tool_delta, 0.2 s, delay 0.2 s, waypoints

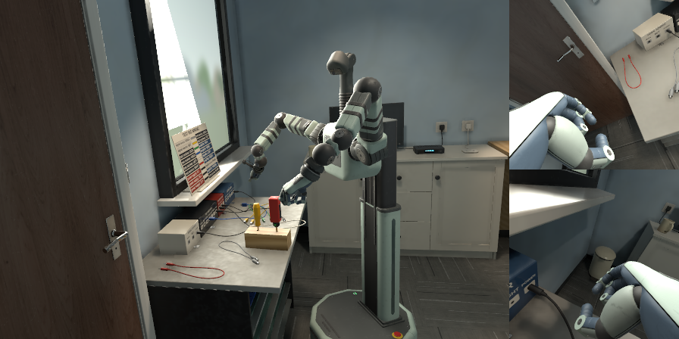R -79 621 2130, -51 85 13, 27 1 96, 9, tips 14 24 91, 15 55 91, 5 37 62, -8 34 56. L 90 433 1156, -2 98 17, 99 0 13, 10, tips 15 -24 90, 14 -55 91, 5 -37 62, -8 -34 56. Base. Camera 739, -2 25 97, 100 8 0

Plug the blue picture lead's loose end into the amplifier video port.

R459424517500501501501t500500500i500500500m500500500r500500500 L499500500500501498499t500500500i500500500m500500500r500499500 B500500500
